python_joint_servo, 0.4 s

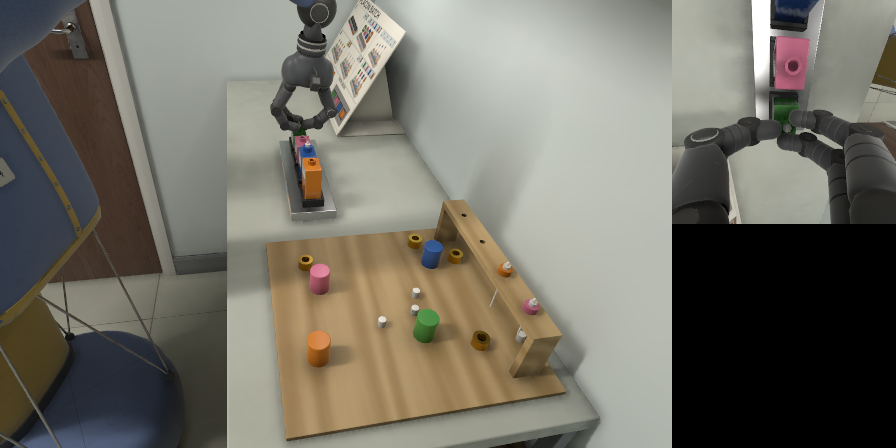R joints 129 -10 -109 89 -58 44 0, 593 334 77, -13 4 -99, -95 -28 11, 1, tips 0 -15 158, 15 15 160, -15 2 157. Torso joints 465. Base. Camera 739 -586 531, -4 78 -62, 99 9 5
arm.servo_j([2.243, -0.178, -1.902, 1.562, -1.015, 0.773, -0.001])
arm.gripper.move(0.001)
arm.move_thumb(0.000, -0.015, 0.158)
arm.move_index(0.015, 0.015, 0.160)
arm.move_middle(-0.015, 0.002, 0.157)
torso.move(0.465)
base.move(0.000, 0.000, 0.000)

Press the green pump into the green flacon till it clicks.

arm.servo_j([2.228, -0.180, -1.906, 1.567, -1.010, 0.759, 0.003])
arm.gripper.move(0.000)
arm.move_thumb(0.000, 0.001, 0.147)
arm.move_index(0.015, -0.003, 0.151)
arm.move_middle(-0.015, -0.005, 0.152)
torso.move(0.464)
